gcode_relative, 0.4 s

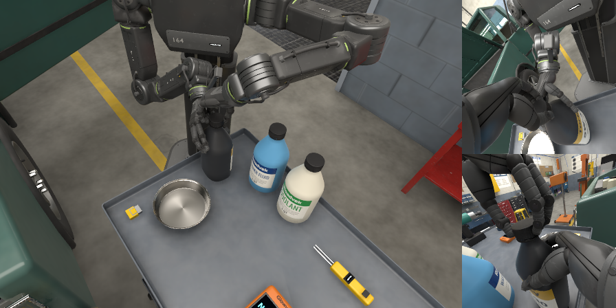R 415 105 962, 40 72 -57, 87 -50 -2, 75, tips 13 3 106, 18 90 104, 4 91 105, -10 88 103, -23 83 88. L 420 103 1037, -1 0 -100, 46 89 0, 26, tips 22 -23 103, 17 -61 105, 3 -62 105, -10 -55 102, -23 -57 92. Camera 957 162 1544, -64 -2 -77, -11 99 7

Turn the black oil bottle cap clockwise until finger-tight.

T1 G91 G1 X-2.2 Y1.4 Z-1.1 A0.0 B-0.5 C1.2 S79.4
T1 M100 (thumb) 4.7 -19.4 -0.1
T1 M100 (index) 0.3 14.9 -4.8
T1 M100 (middle) -1.5 11.6 -2.3
T1 M100 (ring) -1.1 8.8 -2.3
T1 M100 (little) 0.3 0.8 -0.2
T2 G91 G1 X1.0 Y-0.5 Z0.4 A0.3 B-0.2 C13.8 S31.3
T2 M100 (thumb) 5.5 21.3 6.9
T2 M100 (index) 0.2 -14.8 3.1
T2 M100 (middle) -0.8 -9.9 2.1
T2 M100 (ring) 0.0 -3.6 0.1
T2 M100 (little) -0.1 -2.7 0.0
